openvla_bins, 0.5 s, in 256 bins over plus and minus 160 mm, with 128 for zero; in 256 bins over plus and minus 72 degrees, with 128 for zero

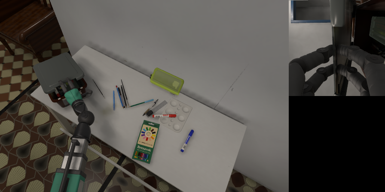R -404 -71 988, -57 -71 42, -3 53 85, 0, tips 18 -6 146, 18 5 145, -18 5 145, -18 -7 146. Camera 1025, 5 -52 -85

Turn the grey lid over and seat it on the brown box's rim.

130 144 146 118 133 124 1 128 128 128 128 128 128 128 128 128 128 128 128
